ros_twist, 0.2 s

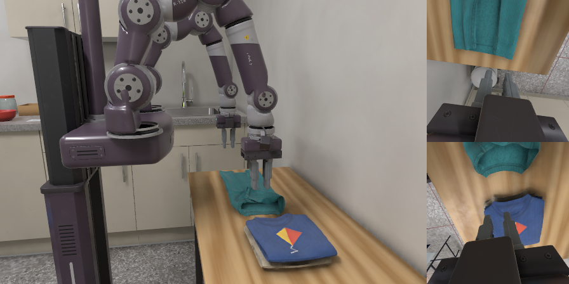R 372 -195 129, 1 0 -100, 100 0 1, 22. L 374 263 122, 0 0 -100, -100 5 0, 22. Base. Camera 149 -914 421, 13 96 -23, 99 -14 -1

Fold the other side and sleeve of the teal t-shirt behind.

right_twist: {linear: {x: 0.003, y: 0.006, z: 0.001}, angular: {x: 0.00, y: 0.00, z: 0.00}}
right_gripper: {position: 0.022}
left_twist: {linear: {x: 0.007, y: -0.002, z: -0.002}, angular: {x: 0.00, y: 0.00, z: -0.06}}
left_gripper: {position: 0.023}
cmd_vel: {linear: {x: 0.000, y: 0.000}, angular: {z: 0.00}}
